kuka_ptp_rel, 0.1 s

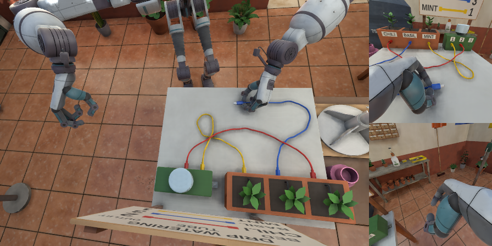R joints 154 87 -99 126 -117 80 -68, 682 -458 244, 47 33 -82, 49 -87 -7, 13, tips 24 35 133, 26 82 135, 9 54 93. L joints 139 68 -118 129 -130 30 -88, 651 139 18, -3 -58 -82, -100 6 -1, 0, tips 24 -42 133, 27 -69 136, 9 -56 79. Torso joints 278. Base. Camera 986 -83 792, -36 -7 -93, 17 98 -14

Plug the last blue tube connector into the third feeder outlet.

R: GRIP(13.3)
L: PTP_REL {A1 0.30, A2 0.06, A3 0.12, A4 0.09, A5 0.60, A6 0.20, A7 -0.34}
L: GRIP(0.0)
